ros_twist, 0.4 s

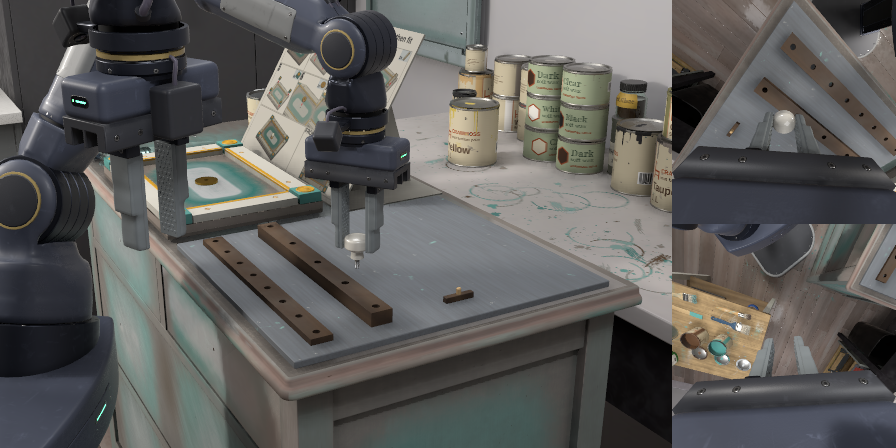R 353 -184 237, -1 0 -100, 50 86 0, 26. L 466 168 96, 0 0 -100, -95 32 0, 28. Base. Camera 587 -814 480, -14 93 -35, 99 14 -1

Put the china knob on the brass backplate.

right_twist: {linear: {x: 0.000, y: 0.000, z: 0.000}, angular: {x: 0.00, y: 0.00, z: 0.00}}
right_gripper: {position: 0.026}
left_twist: {linear: {x: -0.098, y: 0.126, z: 0.002}, angular: {x: 0.00, y: -0.01, z: 0.71}}
left_gripper: {position: 0.000}
cmd_vel: {linear: {x: 0.000, y: 0.000}, angular: {z: 0.000}}
